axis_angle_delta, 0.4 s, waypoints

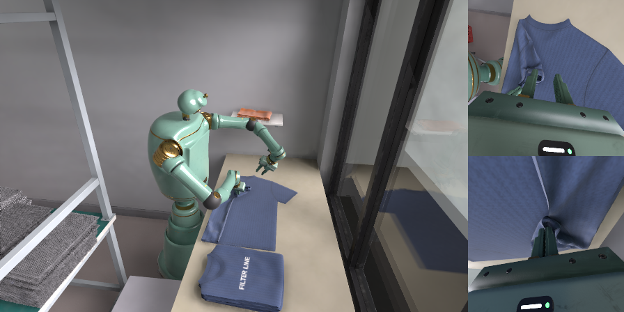R 324 113 840, 0 50 -86, -100 2 1, 2. L 435 248 938, -53 18 -83, 84 23 -49, 32. Base. Camera 726 -1291 1877, -26 84 -47, 96 30 1

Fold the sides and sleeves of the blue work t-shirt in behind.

right position: -0.1 -0.8 1.8; rotation: -0.20 -0.91 -0.35 0.1; gripper: 0.0
base: 0.0 0.0 0.0
